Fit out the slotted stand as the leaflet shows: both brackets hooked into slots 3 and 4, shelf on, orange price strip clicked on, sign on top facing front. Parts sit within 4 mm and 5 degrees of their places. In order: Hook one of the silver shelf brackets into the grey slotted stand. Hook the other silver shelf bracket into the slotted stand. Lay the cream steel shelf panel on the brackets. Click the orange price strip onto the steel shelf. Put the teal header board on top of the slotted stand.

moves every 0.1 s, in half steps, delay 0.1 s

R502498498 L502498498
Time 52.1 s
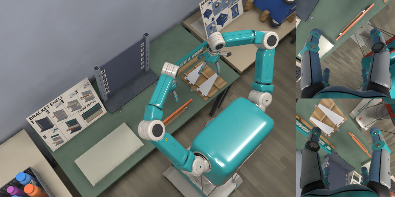C562 R588841482499600501427500431126t500427623i572500623m500572623r428500623e658803496 L529841438500600499573501569126t500573623i573500623m500427623r427500623e508802370

R502494498 L502494498
R502486498e494506513 L502486498e493500505
R500476498e489504521 L500474498e489496506
R500468498e489494519 L500466498e489486506
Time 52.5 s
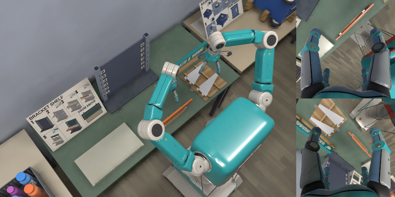C562 R588839481499600500427500431126t500427623i572500623m500572623r428500623e657804497 L529839438500600499573501569126t500573623i573500623m500427623r427500623e507802370

R502458498e490484515 L502458498e493478507
R502448498e490478511 L502450498e495472507
R502444498e489476508 L502446498e497470508
R500448498502500500500e489474506 L500448498e499468506
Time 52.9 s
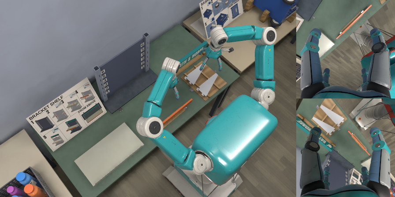C562 R588828481499600500427499431126t500427623i572500623m500572623r428500623e654799501 L529829437500600499573501569126t500573623i573500623m500427623r427500623e506796372

R500456498e491472505 L500454498e499468504
R502460498500500500500e495472505 L500460498e498468502
R502458500e495472505 L502458498e497468504
R500456500e493470505 L502456500e499466504
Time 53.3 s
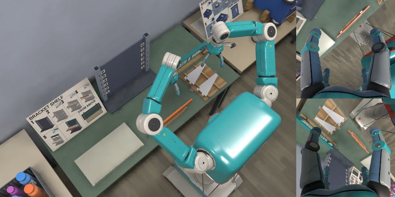C562 R588819481499600501427500431126t500427623i572500623m500572623r428500623e653793502 L529819437500600499573500569126t500573623i573500623m500427623r427500623e506788373

R500458498e495468503 L502458500e497466504
R500458498e495468503 L502456498e498464502
R502454498e493468503 L500456498e498466502
R502454498e493470503 L500454498e500466502
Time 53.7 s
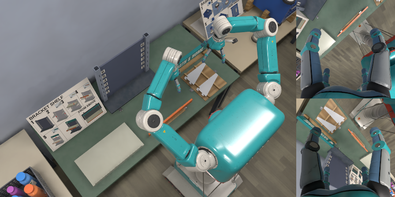C562 R588811481499600501427500431126t500427623i572500623m500572623r428500623e652788502 L529812438500600499573501569126t500573623i573500623m500427623r427500623e505783373

R500458498e493470503 L502456498e500468502
R500462498e495472503 L502460498e498468502
R502460498e495472503 L500460498e497468504
R502458498e493472505 L500458498e497468504
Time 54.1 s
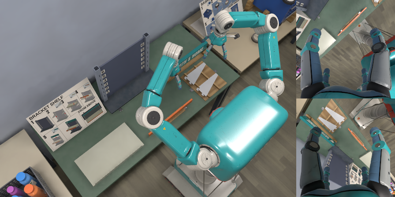C562 R588802481499600501427500431126t500427623i572500623m500572623r428500623e651781503 L529803438500600499573501569126t500573623i573500623m500427623r427500623e505775374

R500458498e493470505 L502460500e497466504
R500456500e493468503 L502456500e497464504
R502454498e493468503 L502454498e497466504
R502456498e491472505 L500456498e497468504
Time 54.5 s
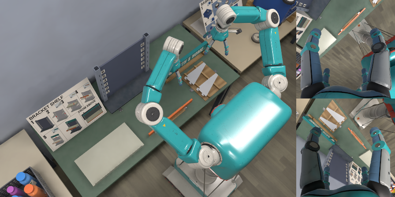C562 R588792481499600501427500431126t500427623i572500623m500572623r428500623e649773504 L529793438500600499573500569126t500573623i573500623m500427623r427500623e505766375

R502460498e491472505 L500460498e495470503
R500464500e497468504 L500464498e493470503
R500472498e501470504 L502472498e493476503
R502482498e502482502 L502482498e495490505
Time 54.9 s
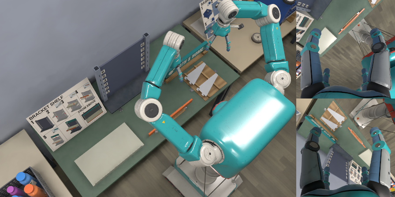C562 R588786482499600501427500431126t500427623i572500623m500572623r428500623e648768505 L529786438500600499573501569126t500573623i573500623m500427623r427500623e504761376

Le497500504
hold
hold
hold
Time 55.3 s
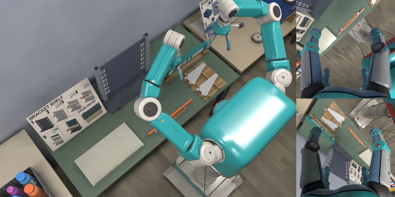C562 R588785482499600501427500431126t500427623i572500623m500572623r428500623e648766505 L529785438500600499573501569126t500573623i573500623m500427623r427500623e503760376

hold
B500500503
B500500511
B500500522
R501496496 B500501533
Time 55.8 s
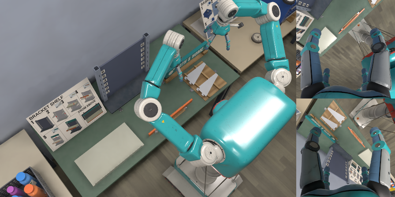C562 R585784481499600500429500429126t500427623i572500623m500572623r428500623e645765506 L528785436500600499571501571126t500573623i573500623m500427623r427500623e504760373

B500502542
B500503550
R498498500 L498498500 B500504557
B500506564
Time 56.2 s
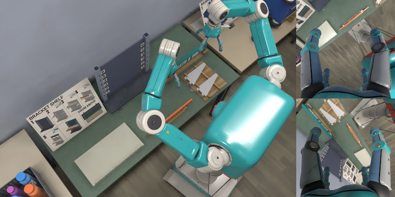C562 R572784477499600500440500420126t500427623i572500623m500572623r428500623e627765510 L522785423500600499560501580126t500573623i573500623m500427623r427500623e507760358

L501498496 B500508570
B500510573
R500498498 B500513575
B501515579
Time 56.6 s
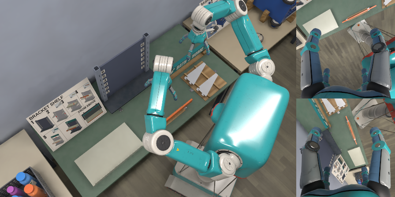C562 R557784468499600500456500410126t500427623i572500623m500572623r428500623e608765511 L517785406500600499544501590126t500573623i573500623m500427623r427500623e513760342

L500496498 B502518580
B503520578
B504523573
B504525566
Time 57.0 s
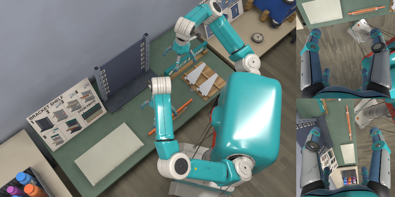C562 R536784450499600500483500401126t500427623i572500623m500572623r428500623e570765505 L515785379500600499517500599126t500573623i573500623m500427623r427500623e531760315

B504528556
B503530549
B502532544
B502534539
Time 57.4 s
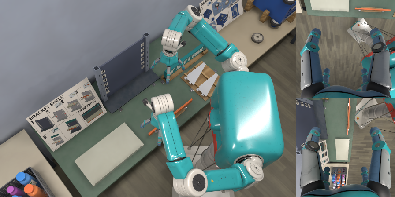C562 R525784437499600500500500400126t500427623i572500623m500572623r428500623e548765497 L517785364501600500500500600126t500573623i573500623m500427623r427500623e544760303

B501536533
B501537521
L501498504 B500538516
B501539505
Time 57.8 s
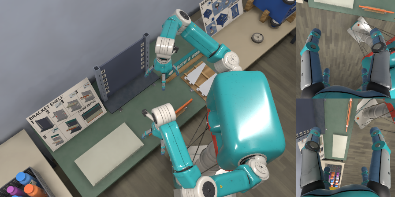C562 R519785430499600500509500400126t500427623i572500623m500572623r428500623e540765492 L517785356501600500491500600126t500573623i573500623m500427623r427500623e549760299

B505540500
R502498500 B514540495
B526540486
B537539482
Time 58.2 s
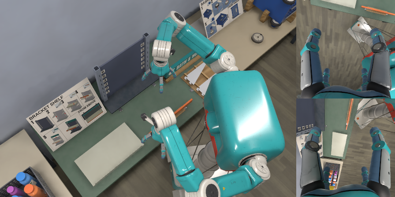C562 R515784426498600500513500401126t500427623i572500623m500572623r428500623e531765489 L515784352500600500488500599126t500573623i573500623m500427623r427500623e550760296

B546538481
B553537481
B559536481
B563535480
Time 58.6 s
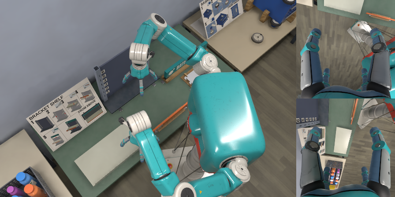C562 R491784422499600500513500401126t500427623i572500623m500572623r428500623e511765485 L493785349501600500487501599126t500573623i573500623m500427623r427500623e531760293

B564534480
B564533481
B560533481
L506496501 B554532480
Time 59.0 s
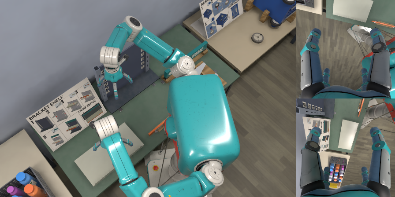C562 R460785417499600500514500401126t500427623i572500623m500572623r428500623e476765480 L462785343501600500486501599126t500573623i573500623m500427623r427500623e499760287

B546531478
B537531478
B526531478
B514530477
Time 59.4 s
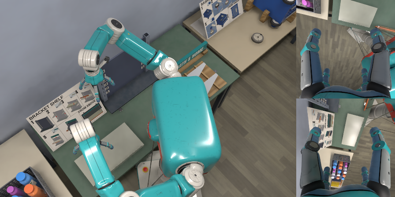C562 R445784414499600500515500401126t500427623i572500623m500572623r428500623e462765478 L447785341501600500485501599126t500573623i573500623m500427623r427500623e485760285

B504531474
B500530470
R507496505 B498528477
B498527471
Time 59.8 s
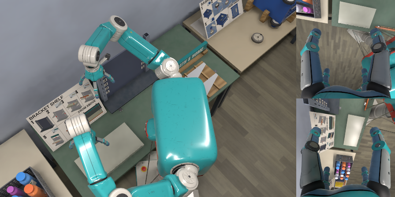C562 R447784420499600499509500400126t500427623i572500623m500572623r428500623e464765481 L444785347500600499491501600126t500573623i573500623m500427623r427500623e477760288

B498526463
L502498502 B498525453
R503496505 B498523446
L502496502 B499521442
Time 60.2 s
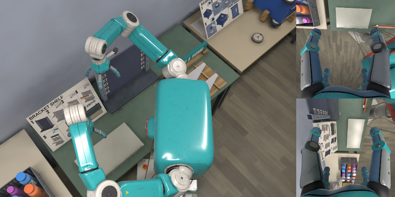C562 R455784433499600500493500400126t500427623i572500623m500572623r428500623e483765491 L441785361501600499507501600126t500573623i573500623m500427623r427500623e463760298

R500498500 B499519434
B499518425
R504498503 L503498505 B499515423
B500512424
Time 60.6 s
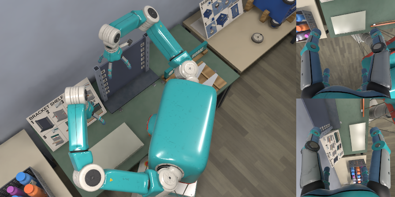C562 R469784448499600500472500404126t500427623i572500623m500572623r428500623e509765499 L440785381500600499528501596126t500573623i573500623m500427623r427500623e449760315

B501509425
B501507422
R500498502 B502505423
B502502430
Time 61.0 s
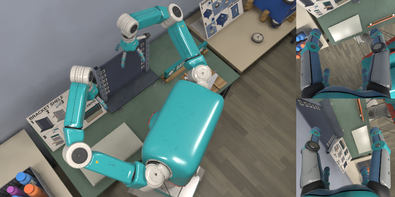C562 R487784461499600500451500413126t500427623i572500623m500572623r428500623e537765501 L443785401500600499549501587126t500573623i573500623m500427623r427500623e437760335

B503500436
B503498442
B503496450
R500498500 B502494459
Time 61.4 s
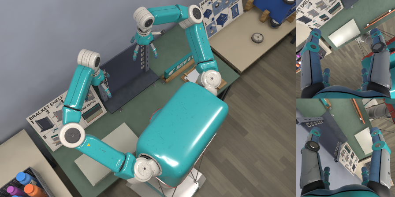C562 R501784468499600500437500422126t500427623i572500623m500572623r428500623e557765499 L448785417500600499563501578126t500573623i573500623m500427623r427500623e431760353

B501493470
L501498496 B501491481
B501490490
R500496498 L501496496
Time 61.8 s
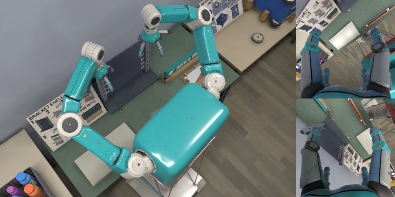C562 R506784470499600501432500427126t500427623i572500623m500572623r428500623e564765498 L450785423500600499568501573126t500573623i573500623m500427623r427500623e429760359

hold
hold
hold
hold
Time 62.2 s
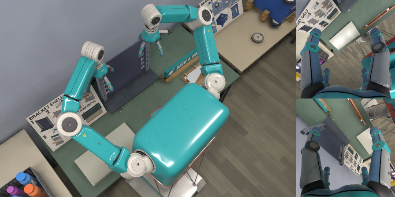C562 R506784470499600501432500427126t500427623i572500623m500572623r428500623e564765498 L450785423500600499568500573126t500573623i573500623m500427623r427500623e428760360

R491512505498500512500t500507500i494500500m500494500r506500500e519504507 L501510496504496499500t500493500i493500500m500507500r507500500e494498485 B500500500
R480530511496502526500t500512500i488500500m500488500r512500500e540512514 L499524492509492495500t500488500i488500500m500512500r512500500e485498467
R462550527495506546500t500511500i489500500m500489500r511500500e561536527 L498544488515486492500t500489500i489500500m500511500r511500500e471514451
R447562543497506564500t500509499i490500499m500490499r510500499e571566537 L496562483520478489500t500491500i489500500m500511500r511500500
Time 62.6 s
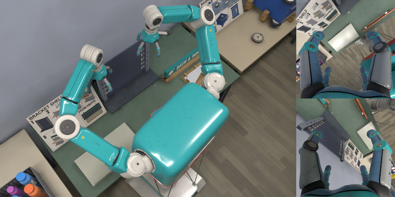C562 R502789473486599499432489428113t500437624i563500624m500563624r437500624e568766499 L449789422502600504565496576113t500563623i563500624m500437624r437500624e427759357

R442554566505508574500t500506500i490500500m500490500r510500500e582576534 L493574477520474485500t500494500i489500500m500511500r511500500
R440536588519510578500t500505500i489500500m500489500r511500500 L492576473521470483500t500495500i489500500m500511500r511500500e456556431
R453514600533508576500t500505500i488500500m500488500r512500500 L493576469519466481500t500495500i496500500m500504500r504500500e460562427
R468500604544506573500t500506500i489500500m500489500r511500500 L493576463515462478500t500494500i496500500m500504500r504500500e469554421
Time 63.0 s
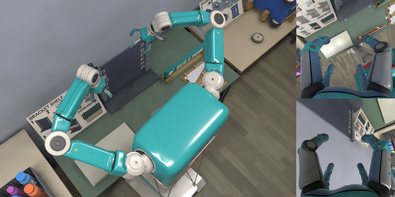C562 R487799492432573512444459428090t500446623i549500623m500549623r451500623e589783506 L448807417512597522543475587092t500554624i551500624m500449624r449500624e415772339

R486490597551502564500t500507500i489500500m500489500r511500500 L490576458511460477500t500493500i496500500m500504500r504500500
R501490587557496555500t500508500i490500500m500490500r510500500 L489576454507460477500i485500499m500515499r515500499
R514494571560490543500t500509500i495500500m500495500r505500500 L487574452501460478500t500501500i498500500m500502500r502500500
R523504552562484533500t500508500i496500500m500496500r504500500 L485570449499460478500t500501500i499500500m500501500r501500500
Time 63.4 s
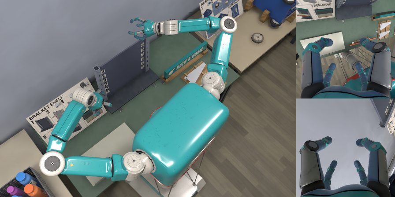C562 R485797510411535530459469414071t500454623i539500623m500539623r461500623e602790505 L446822409519593532514465593077t500548624i543500623m500457623r457500623e412779325

R530524529555476524500t500503500i494500499m500494499r506500499 L481568451495456477500t500498500i505500500m500495500r495500500
R534542505544468519500t500514497i476500493m500476493r524500493 L473566451493454477500
R535558481522460513500t500504500i498500500m500498500r502500500 L467564453491452476500
R538570465505454509500t500502500i506500501m500506501r494500501 L463562452489450476500
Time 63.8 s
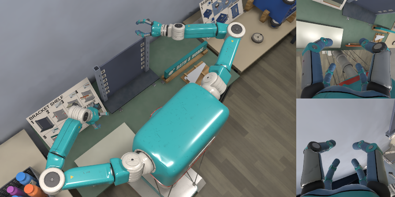C562 R491803515402509519481497402046t500465622i525500621m500525621r475500621e615797501 L441837399524590536477469592080t500547624i546500623m500454623r454500623e413786310

R543570456497452508500 L465562448487452476500
R547568456495452507500 L469564447487452476500
R553578459508452503500 L476566442485452476500
R558590464525454496500 L485568439481452475500
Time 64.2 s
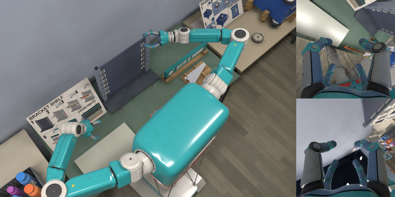C562 R501819505401505484516497401057t500464623i535500623m500535623r465500623e623804497 L433852387527589537440486579080t500547624i547500623m500453623r453500623e416789298

R561600469536456489500 L493568438481452475500
R563606473541458484500 L501568437482454473500
R566608477539460480500 L509566439480456473500
R569606484536460477500 L515564442480456473500
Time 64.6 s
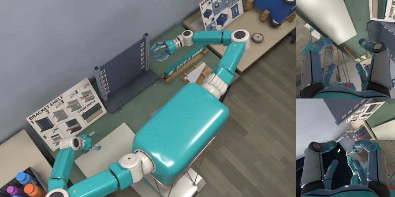C562 R514843498412522457547519414058t500464623i535500623m500535623r465500623e625806496 L432867374532588534416510553080t500547624i547500623m500453623r453500623e420791289

R572606490534462475500 L512562443482456473500e511504483
R575604497532464472500 L508558449481458477500
R580602504531466468500 L502542462484468484500
R585598511531466466500 L496528475489478490500
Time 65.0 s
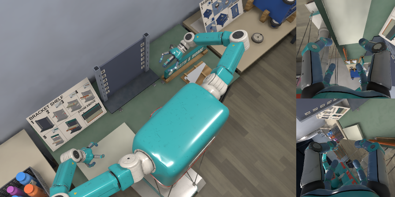C562 R530867496433550444573526436058t500464623i535500623m500535623r465500623e624807497 L435880362538587532408532522080t500547624i547500623m500453623r453500623e422793285

R590590517529466466500 L496512489
R594584520525466465500
R597576525524466463500 L502498500500500500500
R601568527522464461500
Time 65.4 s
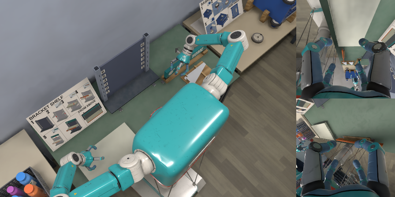C562 R551888500464575444591515462058t500464623i535500623m500535623r465500623e623808498 L434883360538587532407535514080t500547624i547500623m500453623r453500623e423794285

R605556530520464459500
R610548533517466456500
R617536529509468453500
R620526526503470450500
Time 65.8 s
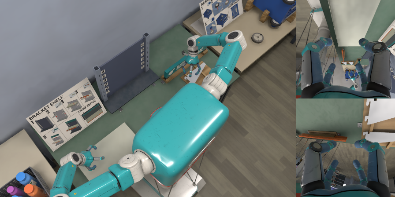C562 R575901507504587450598488487058t500464623i535500623m500535623r465500623e620810499 L434883360538587532407535514080t500547624i547500623m500453623r453500623e422794285

R608524522499476453500
R588532519498482461500
R560552517497488477500 L500498498
R538570516
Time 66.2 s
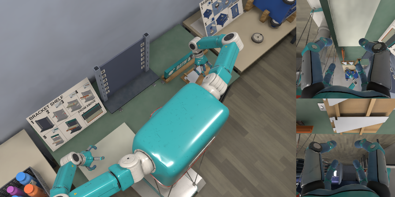C562 R597908512538580453591458503058t500464623i535500623m500535623r465500623e617815500 L434883360538587532407535514080t500547624i547500623m500453623r453500623e422794285

R524578516500498498500
R518576515
R513558510
R509536507
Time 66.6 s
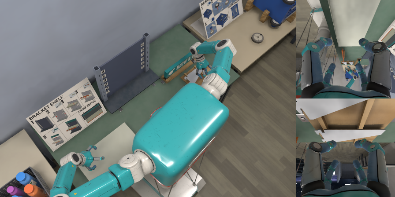C562 R602924515540578453590456504058t500464623i535500623m500535623r465500623e611828499 L434883360538587532407535514080t500547624i547500623m500453623r453500623e423794285

R506516503
hold
hold
hold
hold
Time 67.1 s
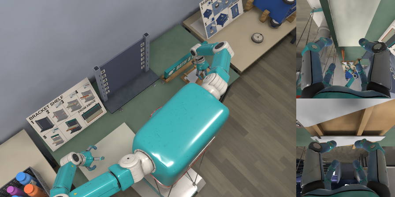C562 R603928516540579453590457504058t500464623i535500623m500535623r465500623e609832499 L434883360538587532407535514080t500547624i547500623m500453623r453500623e423794285

hold
R500496500 L500496500
L502494500
hold
hold
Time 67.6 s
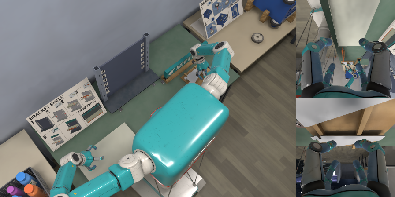C562 R603928516540579453590457504058t500464623i535500623m500535623r465500623e609832499 L434883360538587532407535514080t500547624i547500623m500453623r453500623e423794285

L500498498
hold
R502498498495494503500
R503500494488482510500
R501502490479466519500
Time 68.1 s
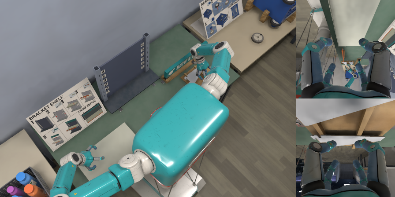C562 R603928516540578453591459508058t500464623i535500623m500535623r465500623e609832499 L434883360538587532407535514080t500547624i547500623m500453623r453500623e423794285

R500504488470454526500
R500506486465446529500
R502506484465444531500
R502510486470452528500
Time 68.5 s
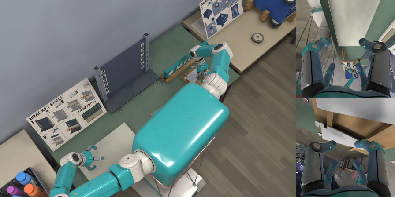C562 R603929513542576450586483547058t500464623i535500623m500535623r465500623e608834498 L434883360538587532407535514080t500547624i547500623m500453623r453500623e423794285

R501520490479468519500
R501528494488482510500
R505528495495492505500
R505524493
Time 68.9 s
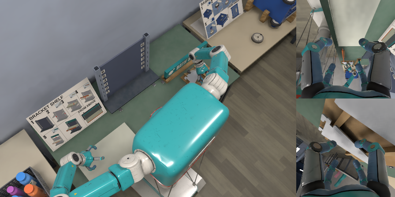C562 R604934511544574449575501566058t500464623i535500623m500535623r465500623e606839497 L434883360538587532407535514080t500547624i547500623m500453623r453500623e423794285

R505518493
R505510497
hold
Ri503500501
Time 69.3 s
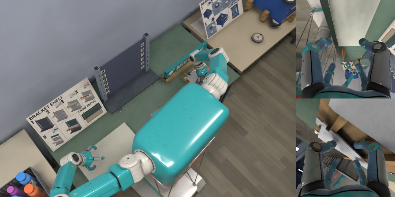C562 R604937510543575450575501566058t500464623i533500622m500535623r465500623e604842496 L434883360538587532407535514080t500547624i547500623m500453623r453500623e423794285

Ri504500501
Ri505500501
R507500491i506500502
R515500482
R520498477i507500502
